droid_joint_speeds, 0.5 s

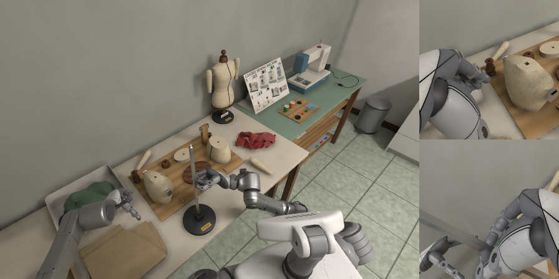R joints 39 14 -42 131 30 -47 114, 469 174 283, -30 95 7, 95 31 -7, 0, tips 18 41 122, 20 62 123, 7 49 68, -11 47 60. L joints 48 125 -55 117 -57 34 -152, 481 421 252, 11 -41 -91, -97 -26 0, 104, tips 9 10 133, 25 -112 135, 6 -113 135, -11 -113 131. Torso joints 609. Base. Camera -92 261 1063, 70 -20 -69, -30 -95 -3

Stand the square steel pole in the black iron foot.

[-0.04, 0.02, -0.03, -0.02, 0.02, 0.07, -0.06, 1.00, 0.000, 0.000, 0.000, 0.000, 0.000, 0.000, 0.000, 0.000, 0.000, 0.000, 0.000, 0.000, 0.00, 0.00, 0.00, 0.00, 0.00, 0.00, 0.00, 0.00, 0.000, 0.000, 0.000, 0.000, 0.000, 0.000, 0.000, 0.000, 0.000, 0.000, 0.000, 0.000, 0.000, 0.000, 0.000, 0.000]
